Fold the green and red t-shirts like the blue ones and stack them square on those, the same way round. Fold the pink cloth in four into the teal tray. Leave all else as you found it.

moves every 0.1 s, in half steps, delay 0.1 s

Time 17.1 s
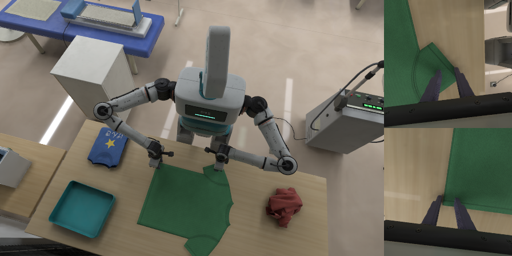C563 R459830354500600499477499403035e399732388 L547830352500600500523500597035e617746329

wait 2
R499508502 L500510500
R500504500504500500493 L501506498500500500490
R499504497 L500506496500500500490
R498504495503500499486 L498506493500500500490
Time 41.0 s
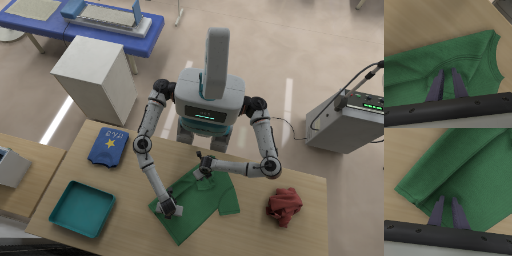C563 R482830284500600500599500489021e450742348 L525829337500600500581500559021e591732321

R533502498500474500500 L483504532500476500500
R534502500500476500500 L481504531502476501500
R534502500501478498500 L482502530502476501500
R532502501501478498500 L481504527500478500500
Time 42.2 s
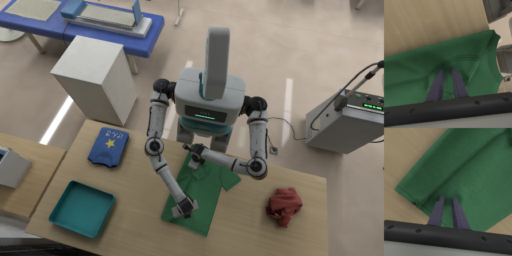C563 R501830285499600500593501536021e462743346 L514829352500600500545500589021e578737322

hold
L497504501
hold
R500498500 L500500500502502501500
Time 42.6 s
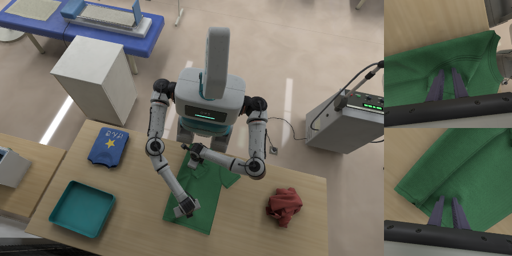C563 R502830286500600500592500539021e463743346 L514829352500600500542500591021e577737322

R500478500498504499500 L503482499502508501500
R501458498494506498500 L505462498500514500500
R500454496493508497500 L510456497500522500500
R498464493491510496503 L517464496500530500503
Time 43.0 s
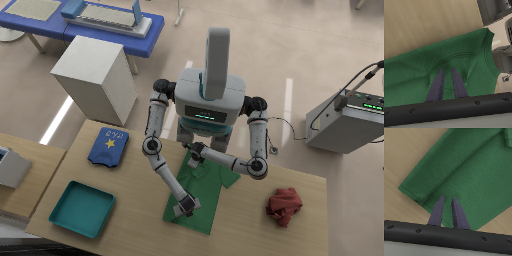C563 R502823285501600497594500535021e458739346 L515823352500600500552500586021e580733321

R501478492491508496500 L522476493500534500500
R505488491488508498500 L528484494500534500500
R506490490488508498500 L533488491500532500500
R509492488488508498500 L538488489500532500500
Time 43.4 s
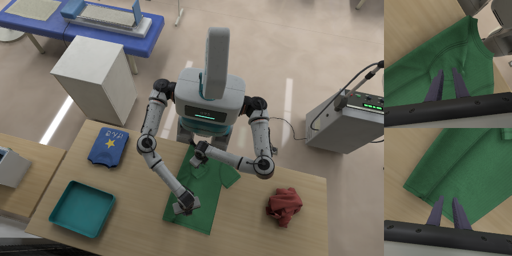C563 R503819283503599488596501529024e453735347 L521818350500600500571500570024e587729321

R509494488490508498500 L541490488500534500500
R511494489491508496503 L543492489500534500503
R513494488489508496500e498488499 L546494487501532498500e545484506
R514496486488508498500 L548494486501532498500e550482509
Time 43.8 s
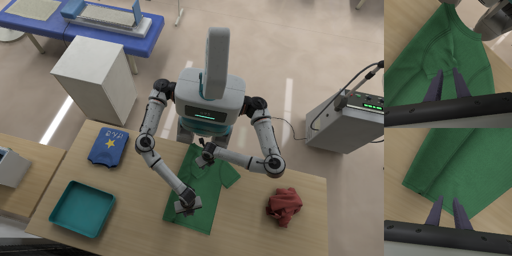C563 R505818281504598480597501523027e452734347 L530816348500600500587500550027e597726322

R517496485488508498500 L550496487500532500500e551488513
R516498487488508498500 L548496486500532500500
R516496487488508498500 L546496486500534500500
R517496485489508496503 L546496487498534499503
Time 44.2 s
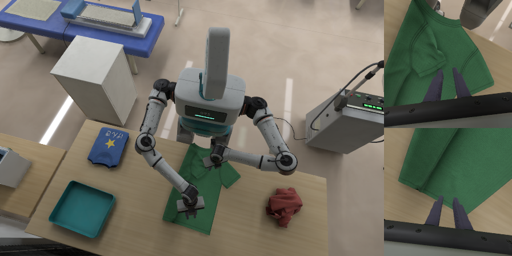C563 R509817278504596471599501517027e453733347 L541815345499600500596501527027e610724325

R517498483489508496500 L544498487499532497500
R515500484490508498500 L541500488501532498500
R515500484489508500500 L538502489502534501500
R517500485487508501500 L536502490499534502500
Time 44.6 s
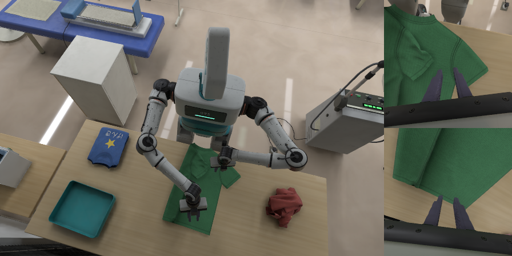C563 R512817274504593463599500510030e456733346 L550815342499600501600501502030e620723330

R517500485487510501500 L532502489500532500500
R517500483487510501500 L531502486502532501500e537494521
R518502481488510504500 L533504487501532503500e536494524
R520502482488510504500 L532506489501532503500e536500524
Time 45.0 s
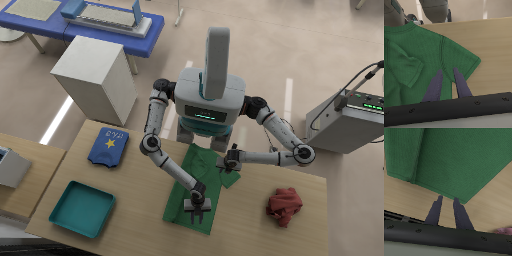C563 R516817270499589454600503503030e461733346 L557816340498600501597502477030e629722335

R522504481487510501500 L530506488499534502500
R522504481487510501500 L529508485499534502500
R525506480487510501500 L529510485502534501500
R527506480486510503500 L530510488502532501500
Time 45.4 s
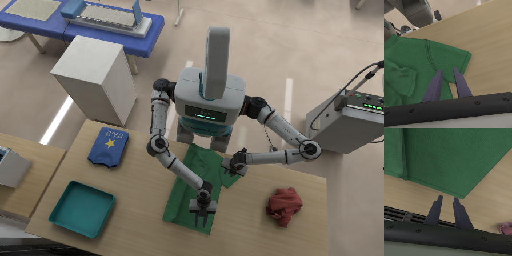C563 R522818266493583445600504494030e469735345 L564818336497600503587504451030e636724340

R527506480486510503500 L528512487501532503500
R527506480489510502500 L527512487501534503500
R522506483491508501500 L527514487501534503500
R512504490494504500500 L524514488499530502500
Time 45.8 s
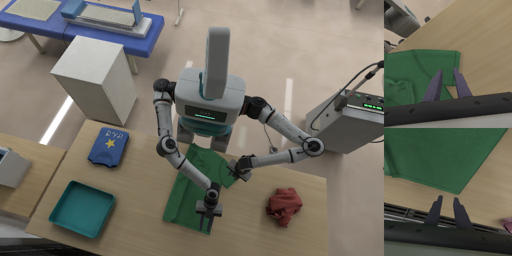C563 R527819262488579440599505487030e480739347 L570820334496600505574507433030e641726345

L516508493500518500500
hold
hold
hold
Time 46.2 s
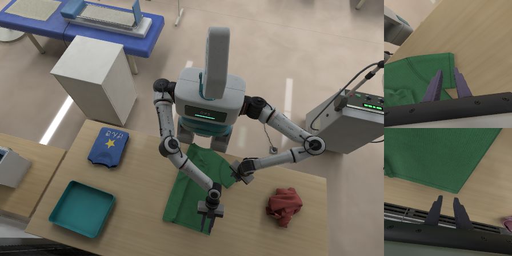C563 R527819262488578439599505487030e480739347 L572821333496600505568507427030e642726346

R504506500497496501500 L501506498500502500500
R509512499497490501500 L501512496499504502500
R514522497496482500500 L504520495499506502500
R517526496494480500500e482526502 L506524496500508500500
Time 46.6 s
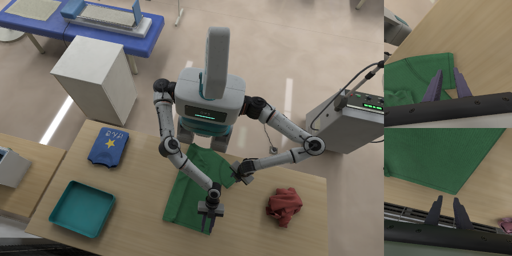C563 R529822261492576436600505494030e480740347 L572824333495600505566507425030e643727346

R516524498494482500500e482528502 L506522496500508500500
R511516498496486499500 L503516497e497500497
R507508498 L503508499498502499500
R503502499498498499500
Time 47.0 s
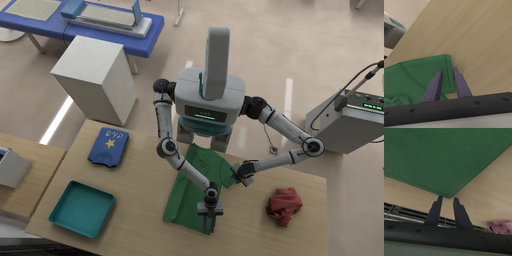C563 R532825261499575433600504504030e477744347 L573827332496600505563507423030e642727345

L500500500500500500500
hold
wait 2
R498502499 L500502500
R498506499 L500506500
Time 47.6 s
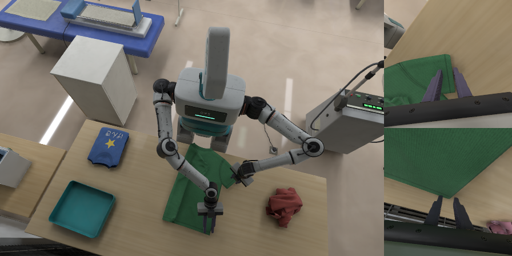C563 R532826261500574433600504504030e477745347 L573827332496600505563507423030e642728345

R500510500 L500510500
R500512500 L500512500
R500512500 L500512500
R500510500500500500496 L500508500500500500496
